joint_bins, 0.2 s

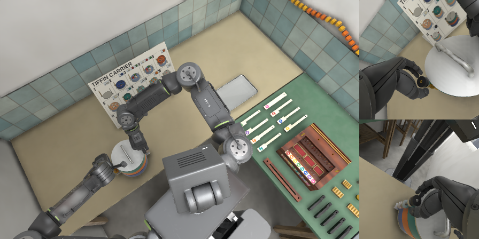R joints 94 23 -111 98 123 -72 -97, 394 -35 970, 11 -4 -99, -94 32 -12, 36, tips 12 15 104, 20 63 106, 5 63 105, -9 34 55, -18 33 50. L joints 96 50 -116 132 47 -66 85, 423 134 970, -12 2 -99, -98 17 12, 36, tips 13 -15 104, 20 -64 105, 6 -64 105, -8 -34 55, -18 -33 50. Torso joints 783. Base. Camera 58 63 2026, 26 -26 -93, -71 -71 0

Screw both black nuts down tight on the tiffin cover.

128 128 128 128 128 128 128 85 128 132 128 128 124 128 128 125 128 128 128 128 128 128 128 128 128 128 128 128 128 128 90 128 125 128 128 132 128 128 132 128 128 128 128 128 128 128 128 128 128 128
